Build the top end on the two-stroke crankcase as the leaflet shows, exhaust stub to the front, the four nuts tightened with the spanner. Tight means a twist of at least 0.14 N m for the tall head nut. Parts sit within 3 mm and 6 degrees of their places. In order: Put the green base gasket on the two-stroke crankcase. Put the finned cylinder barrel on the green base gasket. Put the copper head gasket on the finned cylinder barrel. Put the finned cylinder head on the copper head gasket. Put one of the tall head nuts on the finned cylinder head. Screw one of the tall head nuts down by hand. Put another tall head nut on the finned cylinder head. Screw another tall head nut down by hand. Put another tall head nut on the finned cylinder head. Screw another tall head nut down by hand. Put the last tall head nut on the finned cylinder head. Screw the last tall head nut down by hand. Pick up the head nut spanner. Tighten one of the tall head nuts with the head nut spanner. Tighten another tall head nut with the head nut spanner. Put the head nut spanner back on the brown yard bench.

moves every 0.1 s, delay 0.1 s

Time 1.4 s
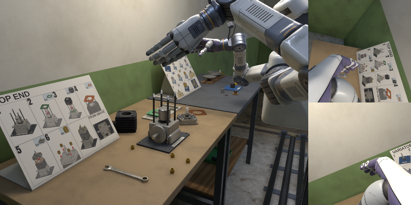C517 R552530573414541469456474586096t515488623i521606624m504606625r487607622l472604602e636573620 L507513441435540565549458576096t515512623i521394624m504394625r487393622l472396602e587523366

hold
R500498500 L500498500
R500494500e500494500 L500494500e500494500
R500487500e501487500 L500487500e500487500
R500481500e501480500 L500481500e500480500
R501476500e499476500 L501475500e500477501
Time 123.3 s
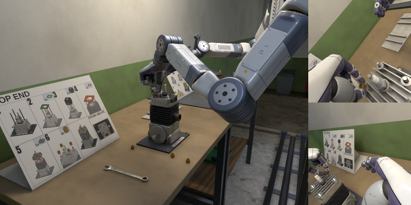C517 R528554538484557419402500519096t515480619i521614620m504615621r487615618l472612597e640531590 L502563493497600505556506417000t512464624i519443626m507455570r490459562l479460556e550545401

Li502513496
Lt502485497
Lt497497499i503502499
Lt496499500i504499500
Lt496501500i504497500
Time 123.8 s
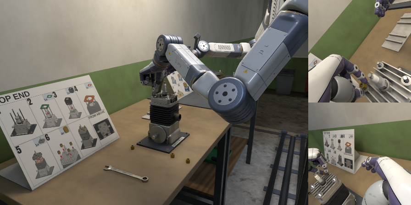C517 R528554538484557419402500519096t515480619i521614620m504615621r487615618l472612597e640531590 L502563492497600504556506417000t506462624i525445626m507455570r490459562l479460556e550545401

Lt499503500i501496500
Lt504505500i495494500
Lt510506500i491494500
Lt511505500i489496500
Lt508500499i493501499
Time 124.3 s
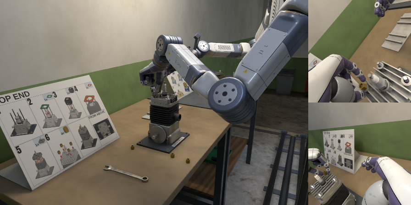C517 R528554538484557419402500519096t515480619i521614620m504615621r487615617l472612597e640531590 L502563492497600504556506417007t513468624i519437626m507455570r490459562l479460556e550545401

Lt504493498i498507498
Lt501487497i501513497
Lt501486497i502513497
Lt498488497i502513497
hold
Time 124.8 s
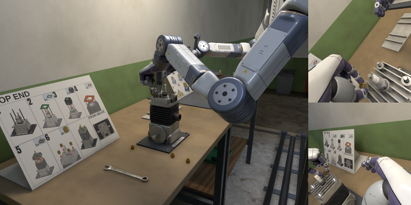C517 R528554538484557419402500519096t515480619i521614620m504615621r487615618l472612597e640531590 L502563492497600504556506417001t516465624i516441625m507455570r490459562l479460556e550545401

Lt497488496i503513496
Lt498487496i504513495
Lt499486496
Li503513496
Lt501485497
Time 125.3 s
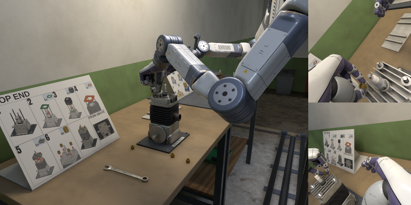C517 R528554538484557419402500519096t515480619i521614620m504615621r487615618l472612597e640531590 L502563492497600504556506417000t511464624i521443625m507455570r490459562l479460556e550545401

hold
Li500512496
Lt497499500i504500500
Lt495501500i505498500
Lt497502500i503496500
